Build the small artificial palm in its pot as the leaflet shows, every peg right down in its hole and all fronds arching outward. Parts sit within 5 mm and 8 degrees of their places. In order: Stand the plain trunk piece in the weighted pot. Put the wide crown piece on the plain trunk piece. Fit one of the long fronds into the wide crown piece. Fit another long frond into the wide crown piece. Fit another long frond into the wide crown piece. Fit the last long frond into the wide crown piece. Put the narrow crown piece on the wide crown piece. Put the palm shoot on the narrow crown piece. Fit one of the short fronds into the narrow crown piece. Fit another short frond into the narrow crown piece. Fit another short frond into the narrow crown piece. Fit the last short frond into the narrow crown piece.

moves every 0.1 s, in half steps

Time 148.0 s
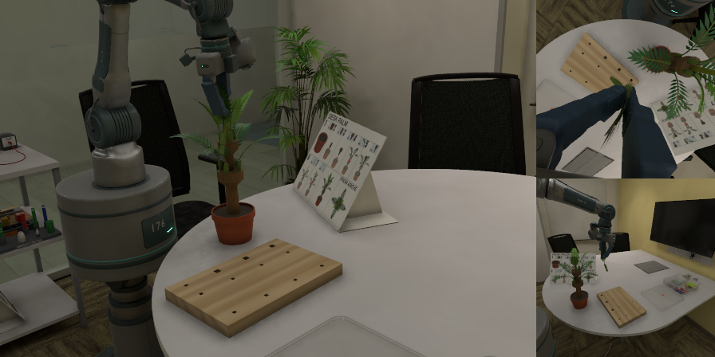C519 R474567569502600507542493590002e405487627

R493426556490576506500
R489426558493578504500
R491430562498578501500
R490432567501576497500
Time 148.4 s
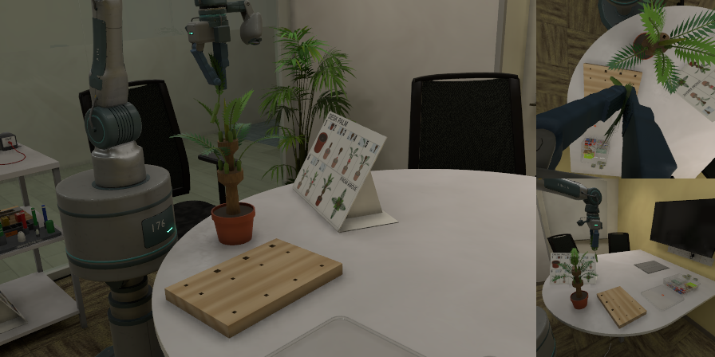C519 R472552582502600501585497553002e396484638

R491438572503576493500
R490444575505576490500
R492452578505576485500
R492464582502576480500
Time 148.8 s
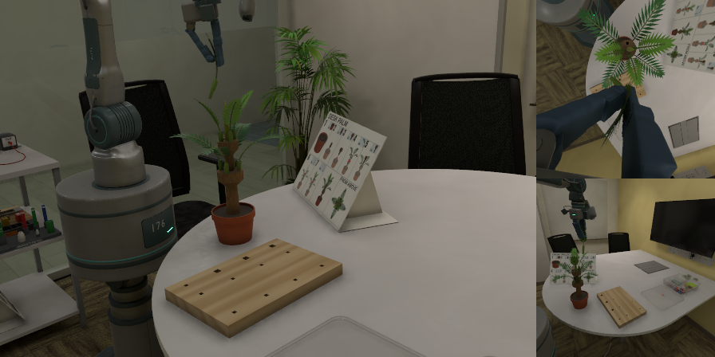C519 R470541598511599500599489498002e385483647

R491482584500576477500
R490500582496574474500
R494524570490572473500
R495546557489570474500
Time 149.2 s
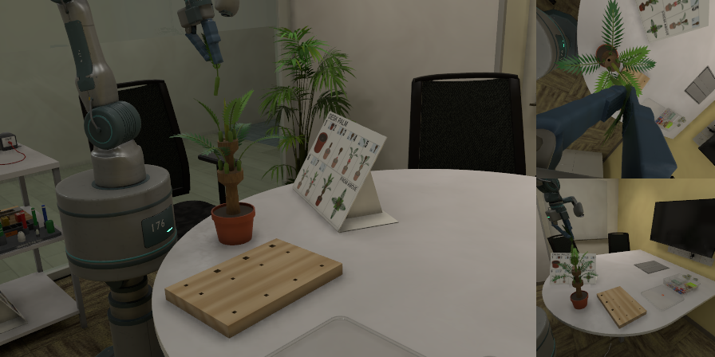C519 R469542613524596486584472453002e364485655

R496566543487566475500
R495578529485560479500
R497580518486546485500
R499574510492530491500
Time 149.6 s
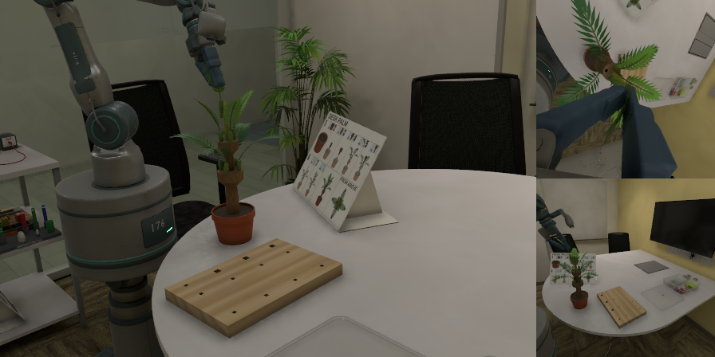C519 R468558620528589464551454427002e356487650

R498562504497516495500
R497548502
R498530501499502498500
R498516501
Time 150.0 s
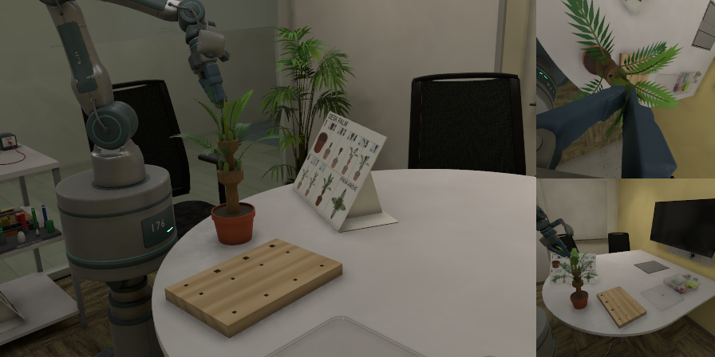C519 R468570620527587460544452425002e359486648

hold
hold
R498498501
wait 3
R497498499
hold
R497498499
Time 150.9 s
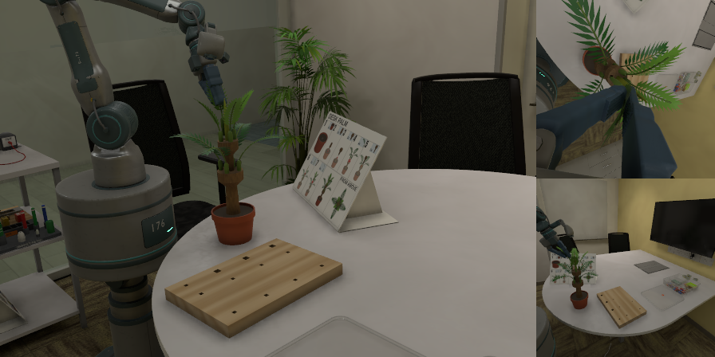C519 R467571620527588460544452424002e359486648

hold
hold
R501500497502500499500
R501504494
R501506497502498499500
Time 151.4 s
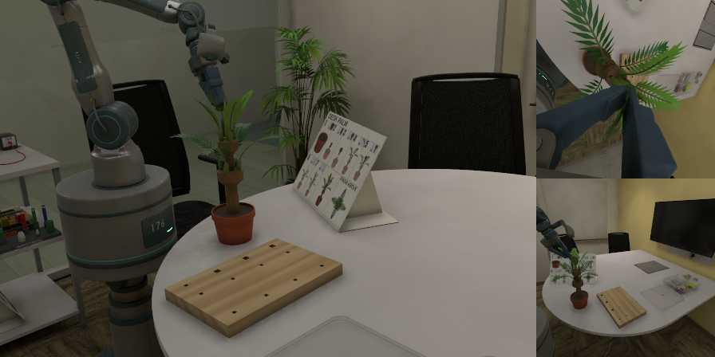C519 R468571620528588461544452424002e359486649

R498506501
R498508501
R498512501
R498520501
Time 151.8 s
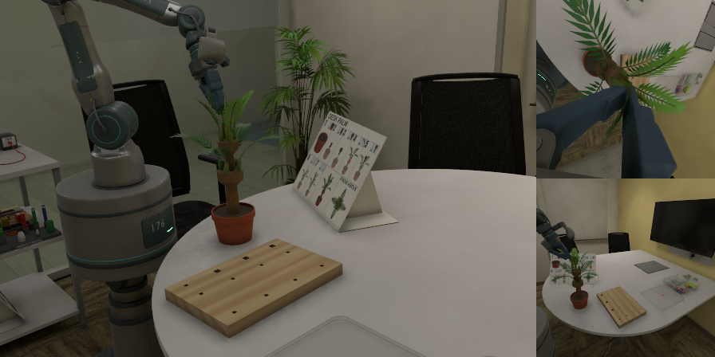C519 R468574620528588462545452424002e360486649

R498524501
R498520501
R498514501
hold
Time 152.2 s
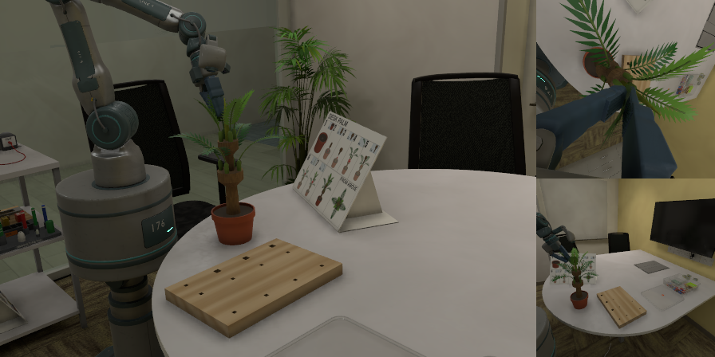C519 R468578620528588461545452424002e362486649

R498500501
hold
hold
R497498499500500500520
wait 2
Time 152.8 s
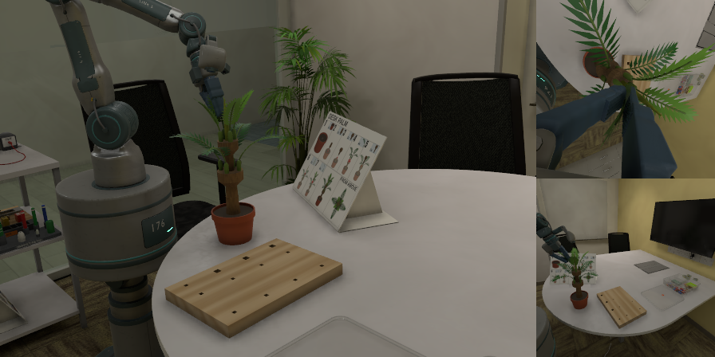C519 R468578619528588461545452424008e362486649

hold
hold
hold
R498490504
R492476510
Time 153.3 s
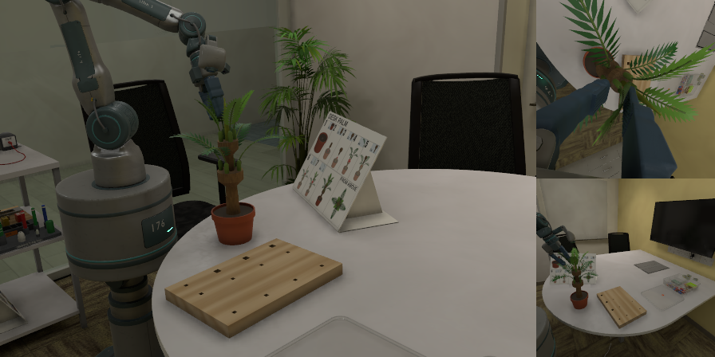C519 R468578620528588461545453424026e361486649

R486460516
R482450523
R481444526
R479444527
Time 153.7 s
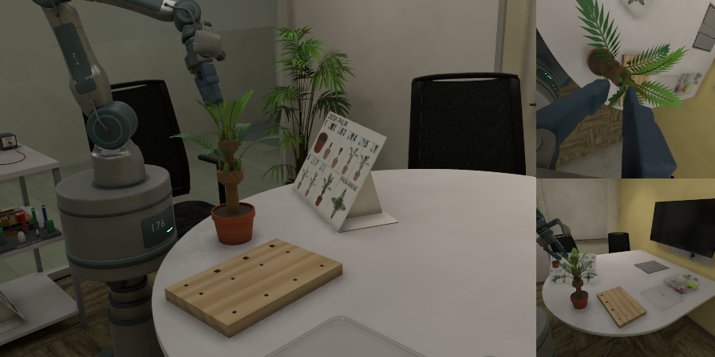C519 R465568624528588461545452424026e354488647

R481444526
R482448523
R481460512
R481478488
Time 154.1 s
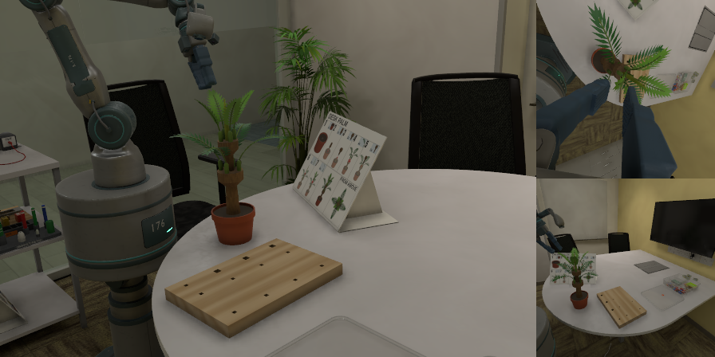C519 R461557628528588461545452424026e348490644

R474484474500502500540
R466474472500502500540
R466462479500500500540
R472462489500500500540
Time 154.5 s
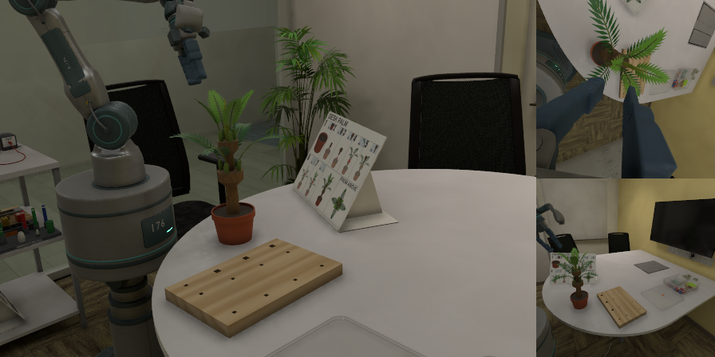C519 R455552623529588462544452424045e341492648

R482472497498500501540
R490482499498500501524
R496492500
hold
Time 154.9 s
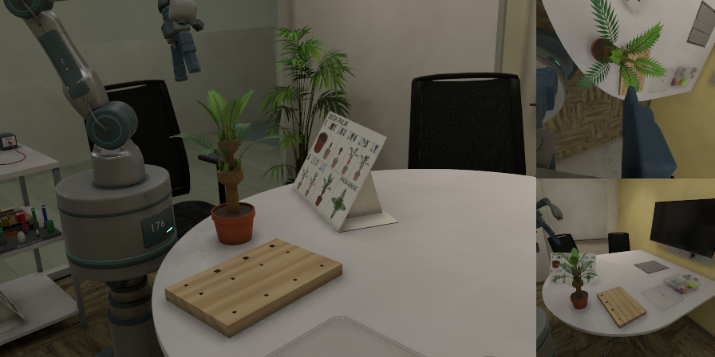C519 R452548622528588462545452424090e339494648

hold
hold
hold
hold
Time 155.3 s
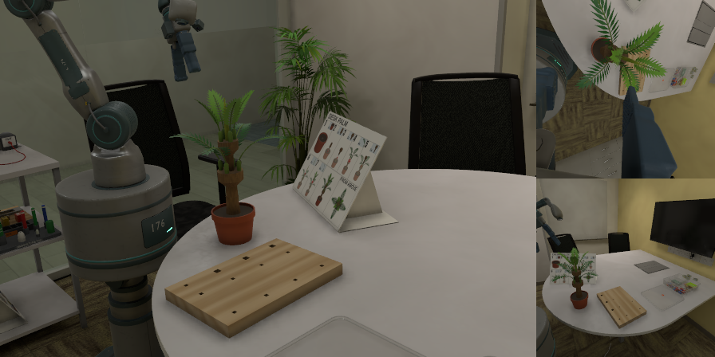C519 R452548622528588461545452424090e339494648

hold
hold
hold
hold
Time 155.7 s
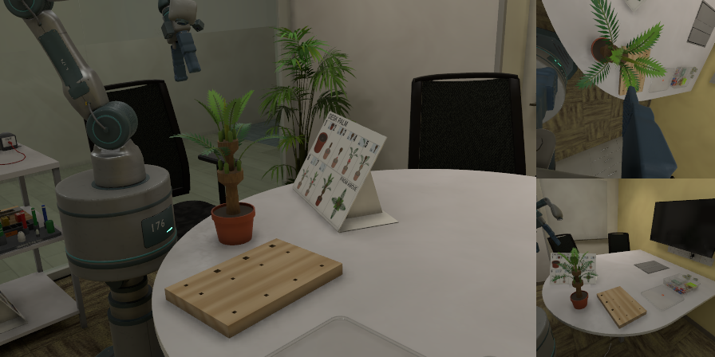C519 R452548622528588461545452424090e339494648

done
